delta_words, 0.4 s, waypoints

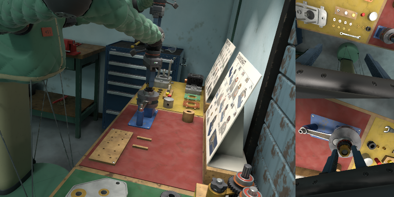R 43 323 1077, 2 100 0, -30 1 95, 35. L 59 113 1376, 0 100 0, -20 0 -98, 110. Base. Camera 475, 4 35 94, 99 -11 0

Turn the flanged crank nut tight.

R down 1 ccw 53 L right 0 B500500500
